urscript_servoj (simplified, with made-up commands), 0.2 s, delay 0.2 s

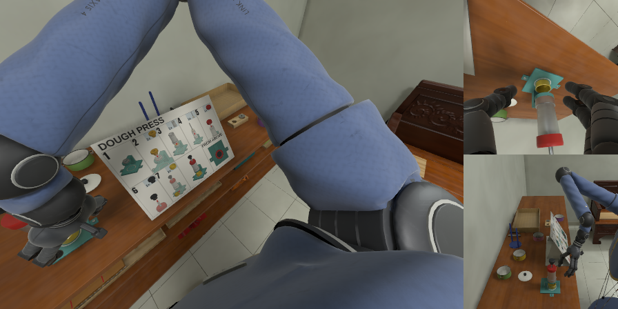R joints 118 1 -100 135 -61 -21 98, 466 246 908, 36 42 -84, -63 77 11, 90, tips 0 -57 177, 15 56 179, -15 56 179. Torso joints 538. Base. Camera 123 -43 1354, 58 -36 -73, -52 -85 0
servoj([2.0604, 0.0120, -1.7504, 2.3647, -1.0608, -0.3594, 1.7041])
rq_move(104)
set_thumb([0.000, -0.057, 0.177])
set_index([0.015, 0.056, 0.179])
set_middle([-0.015, 0.056, 0.179])
set_torso([0.538])
set_base([0.000, 0.000, 0.0000])

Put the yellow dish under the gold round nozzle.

servoj([2.1590, 0.0680, -1.6393, 2.3439, -1.0865, -0.0766, 1.6974])
rq_move(0)
set_thumb([0.000, -0.092, 0.177])
set_index([0.015, 0.091, 0.178])
set_middle([-0.015, 0.086, 0.179])
